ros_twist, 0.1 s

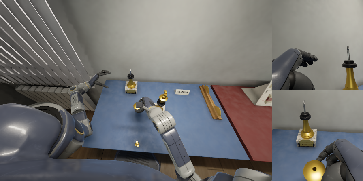R 353 77 965, 2 57 -82, 100 -4 0, 29, tips 15 16 124, 15 74 125, 7 45 63, -11 42 56, -22 42 51. L 521 370 943, 47 -76 -45, -70 -1 -71, 96, tips 15 12 123, 21 -106 124, 4 -106 125, -13 -107 122, -28 -104 102. Base. Head 16 53. Camera 103 21 1474, 57 16 -80, 27 -96 0

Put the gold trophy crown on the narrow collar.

right_twist: {linear: {x: 0.148, y: 0.134, z: 0.121}, angular: {x: 0.01, y: -0.04, z: -0.65}}
right_gripper: {position: 0.013}
right_thumb: {thumb_x: 0.000, thumb_y: 0.000, thumb_z: 0.000}
right_index: {index_x: 0.000, index_y: 0.000, index_z: 0.000}
right_middle: {middle_x: 0.000, middle_y: 0.000, middle_z: 0.000}
right_ring: {ring_x: 0.000, ring_y: 0.000, ring_z: 0.000}
right_little: {little_x: 0.000, little_y: 0.000, little_z: 0.000}
left_twist: {linear: {x: 0.002, y: 0.003, z: -0.002}, angular: {x: 0.00, y: 0.00, z: 0.00}}
left_gripper: {position: 0.096}
left_thumb: {thumb_x: 0.000, thumb_y: 0.000, thumb_z: 0.000}
left_index: {index_x: 0.000, index_y: 0.000, index_z: 0.000}
left_middle: {middle_x: 0.000, middle_y: 0.000, middle_z: 0.000}
left_ring: {ring_x: 0.000, ring_y: 0.000, ring_z: 0.000}
left_little: {little_x: 0.000, little_y: 0.000, little_z: 0.000}
cmd_vel: {linear: {x: 0.000, y: 0.000}, angular: {z: 0.00}}
head: {pan: 0.00, tilt: 0.00}
